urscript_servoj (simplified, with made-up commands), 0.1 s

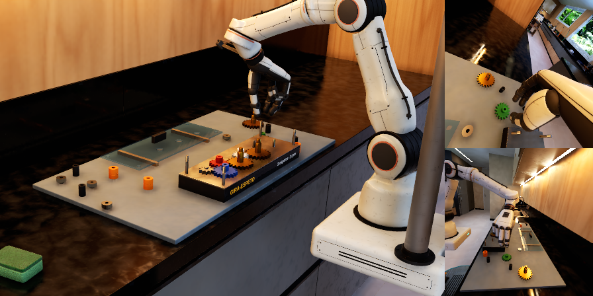R joints 13 20 93 -64 88 82, 581 -253 126, 0 0 -100, -30 -95 0, 27, tips 21 42 177, 34 91 178, 8 90 178, -14 57 93, -30 56 84. Torso joints 526. Base. Camera -362 1471 736, 50 -79 -36, -83 -55 5
servoj([0.2201, 0.3533, 1.6234, -1.1210, 1.5419, 1.4323])
rq_move(205)
set_thumb([0.021, 0.042, 0.177])
set_index([0.034, 0.091, 0.178])
set_middle([0.008, 0.090, 0.178])
set_ring([-0.014, 0.057, 0.093])
set_little([-0.030, 0.056, 0.084])
set_torso([0.526])
set_base([0.000, 0.000, 0.0000])

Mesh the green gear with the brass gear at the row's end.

servoj([0.2362, 0.4168, 1.6059, -1.1183, 1.5126, 1.4983])
set_base([0.000, 0.000, -0.0001])
